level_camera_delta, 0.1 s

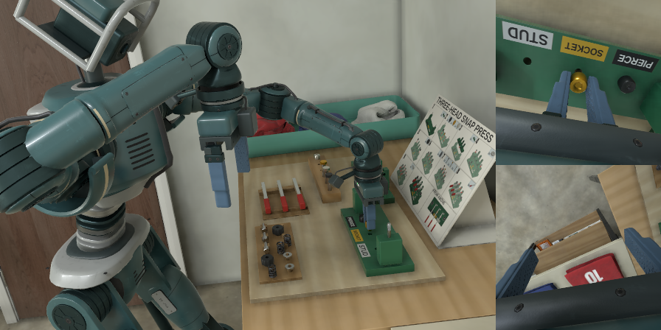R -62 325 717, 0 100 0, 23 0 97, 110. L 227 667 1133, 0 100 -1, -3 1 100, 21. Base. Camera 735, -5 39 92, 99 12 0

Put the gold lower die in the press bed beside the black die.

R500500500 L500508500500500500479 B500500500
